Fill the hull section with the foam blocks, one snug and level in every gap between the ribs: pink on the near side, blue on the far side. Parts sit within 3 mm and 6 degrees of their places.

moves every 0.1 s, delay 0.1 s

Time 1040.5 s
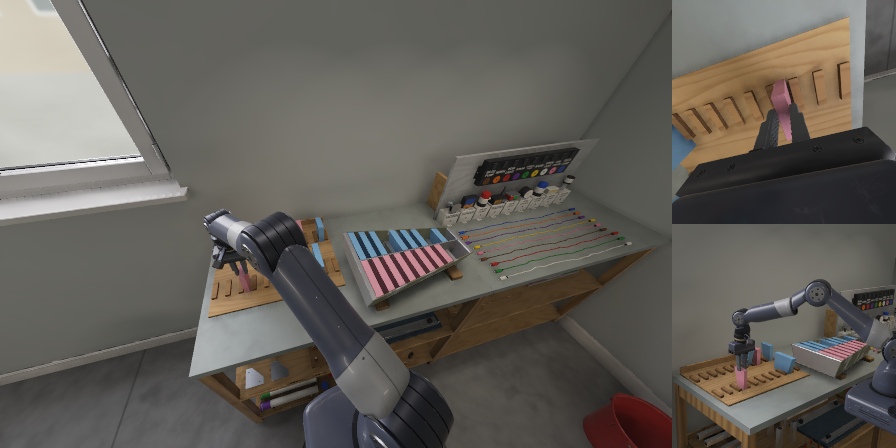C540 R411664379501600500403501474018e467572325

R502454499
R505443500
R512441501
R530454503500504500500
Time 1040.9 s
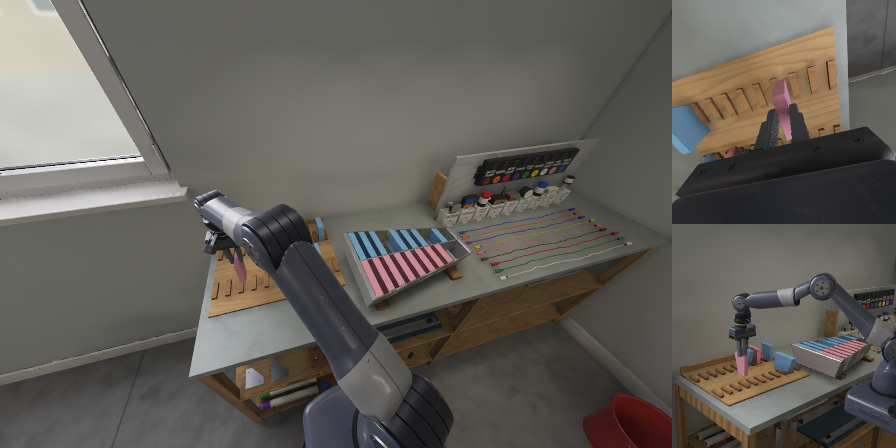C540 R411645379501600500403501474018e471565322

R549470506500510500500
R560486507500518500500
R563495508500524500500
R564499508500528500500
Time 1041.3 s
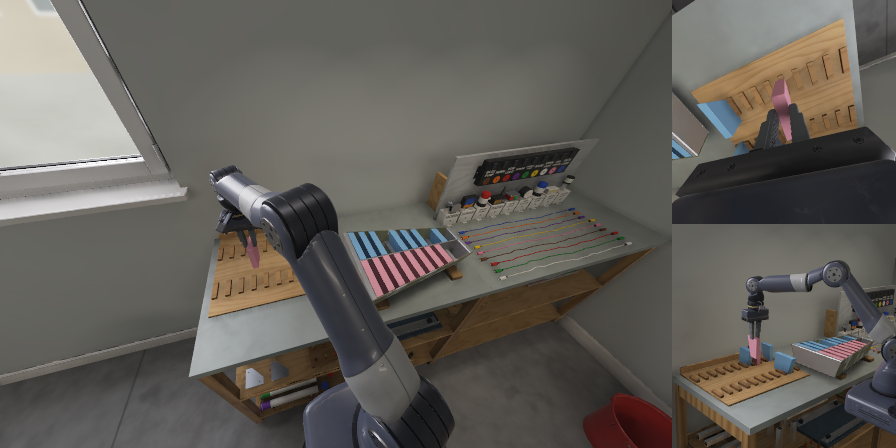C540 R430631381500600500401500489018e483552318

R565500508500530500500
R566500508500531500500
R563499507499530499500
R564499508499531499500
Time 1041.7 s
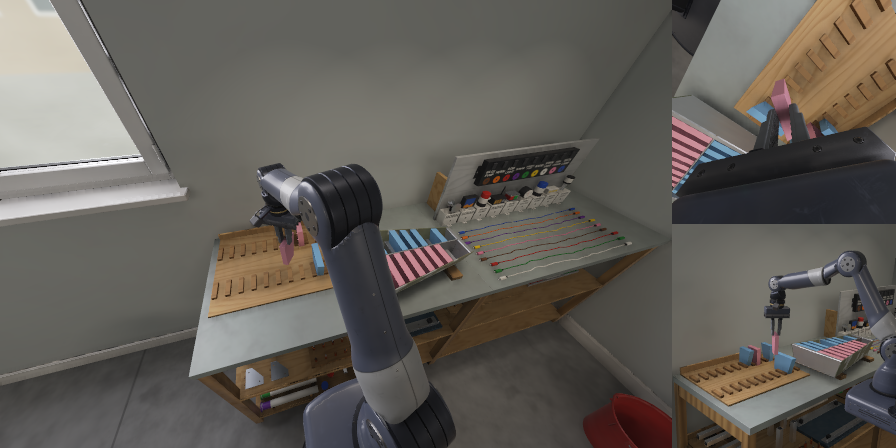C540 R457631385499600500405500533018e498543316

R565499508500531500500
R564499508501531500500
R565499508500531499500
R564500508500531499500
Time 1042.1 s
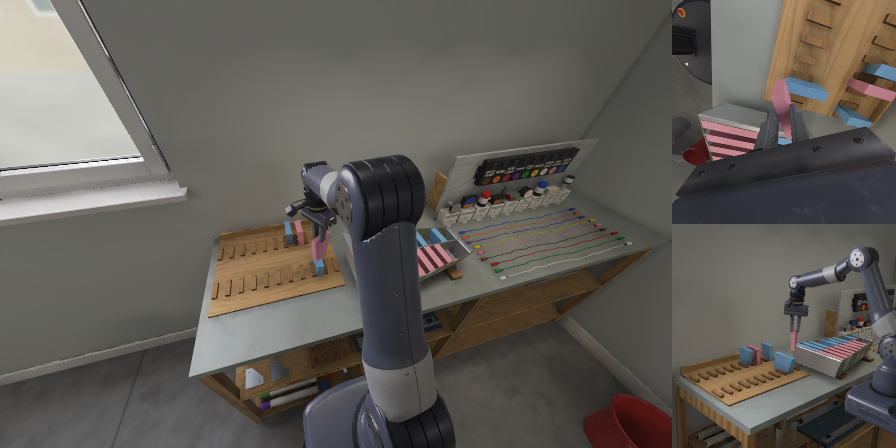C540 R485631388499600500431499572018e510539314

R564500508500531500500
R564499508500531500500
R563499508500530499500
R563500508500530499500
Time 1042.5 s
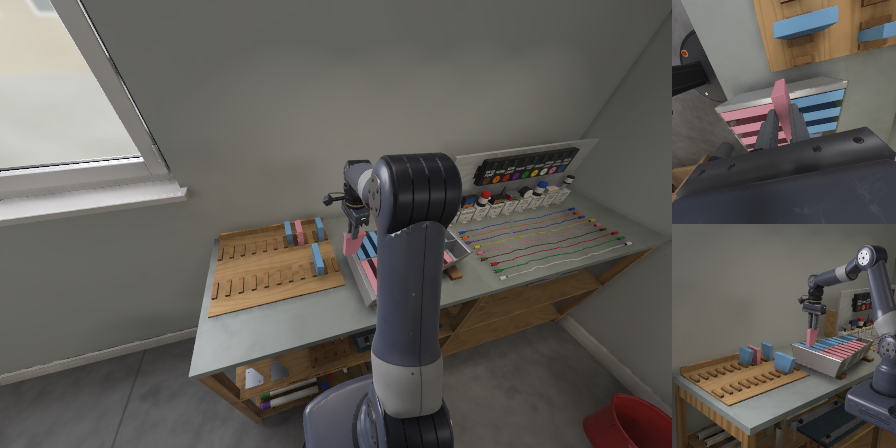C540 R513631392499600500472500596018e520538314

R564500508500530500500
R564499509500531500500
R564499509500531499500
R563500508500530499500
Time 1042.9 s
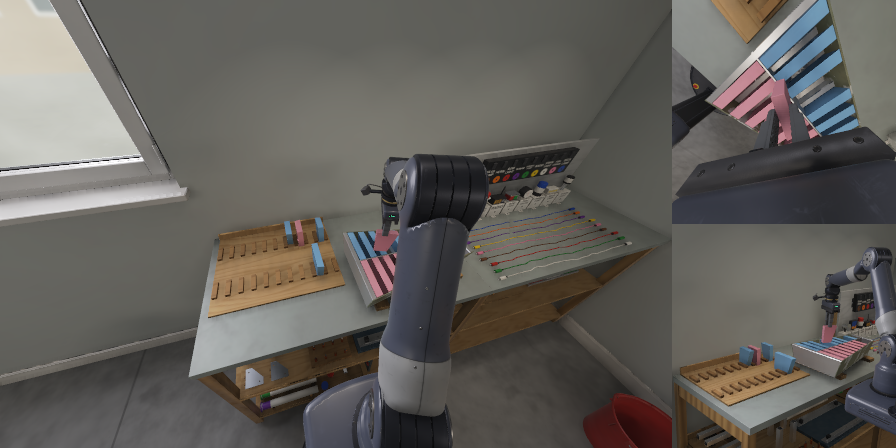C540 R541631396499600500518500598018e530540318

R564500508500531499500
R563499508500531500500
R563499508500531500500
R562499508500530499500
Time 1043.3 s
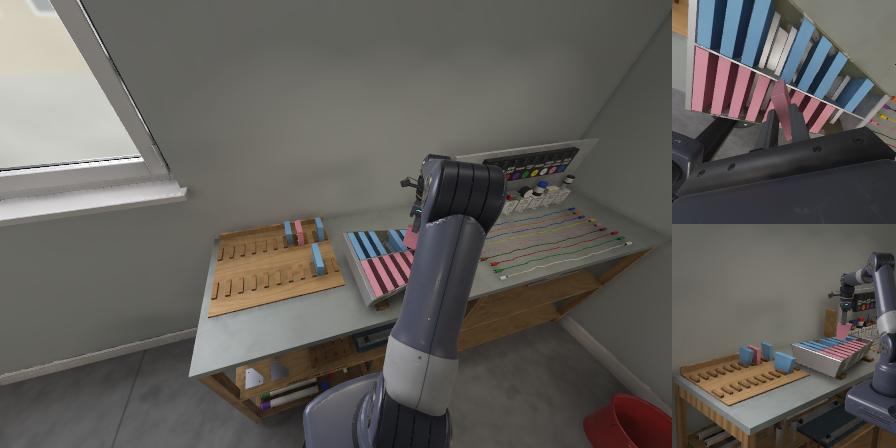C540 R569631399499600500561500579018e542546323

R562499508500529499500
R562500508500527500500
R563500507500525500500
R557503507500518499500
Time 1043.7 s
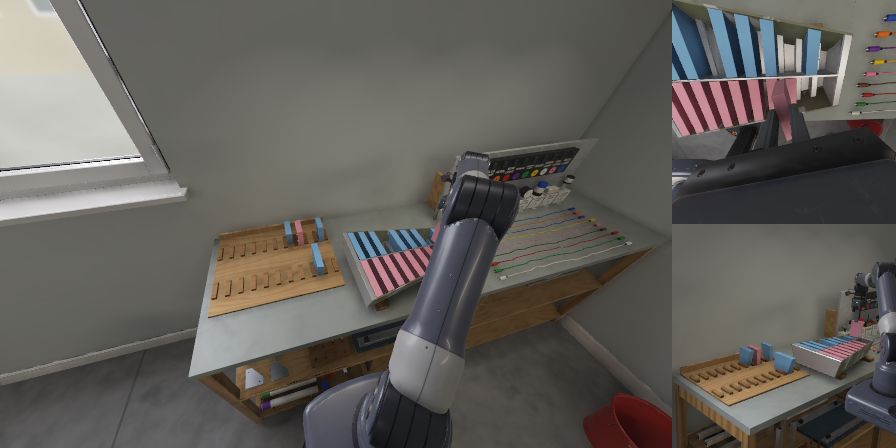C540 R593631402499600500587501549018e556557330

R546507506501511499500
R530510504501505499500
R515511501
R504506500
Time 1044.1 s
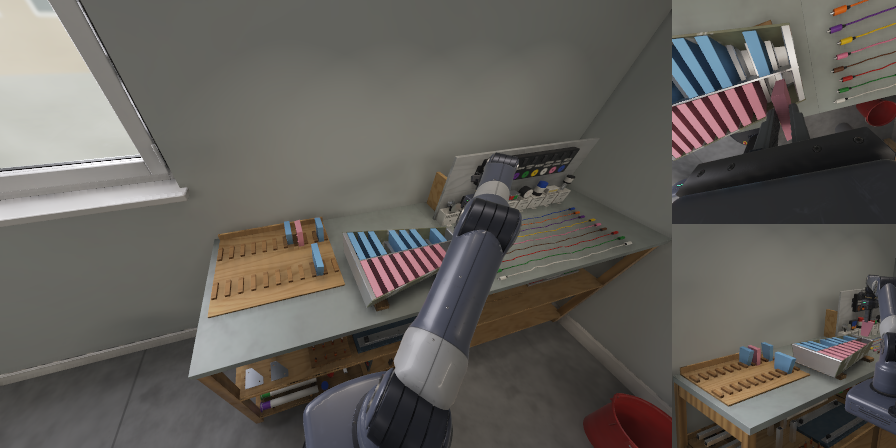C540 R617635405499600501596500526018e568572335

hold
hold
R499499499
hold
R500499499500501500500
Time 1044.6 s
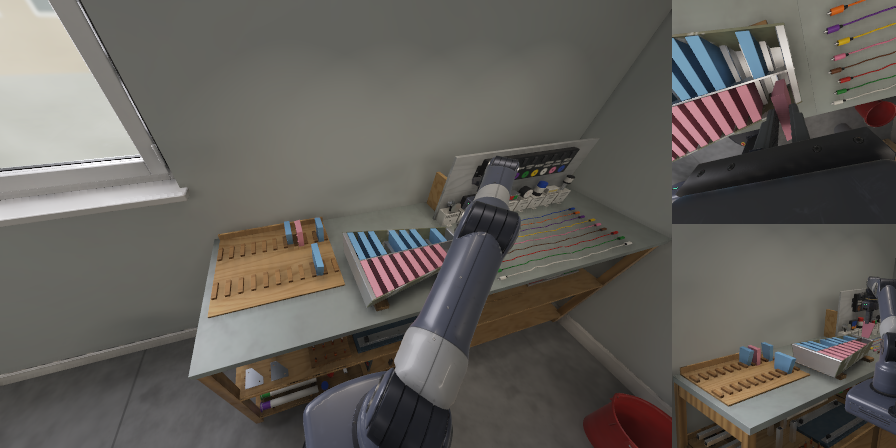C540 R618636405500600501596500527018e569574336

R500503499
R500510500
R500518500
R501526501
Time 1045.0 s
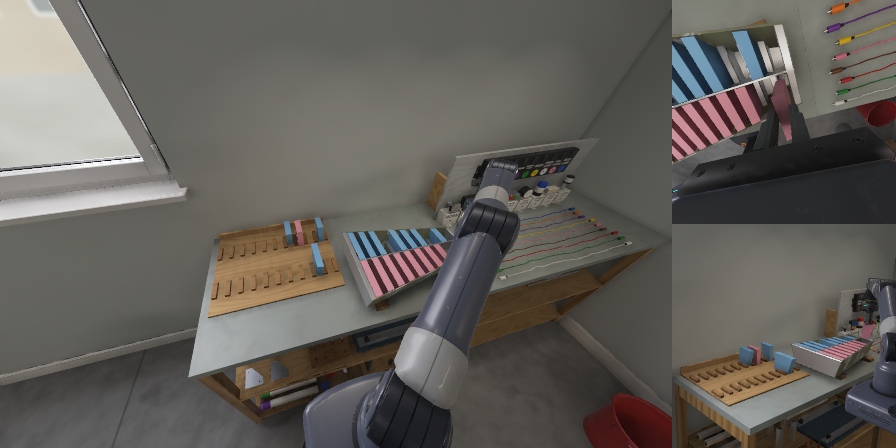C540 R619639406500600501597500526018e569574336

R501531501
R500532502
R499529502
R499525502
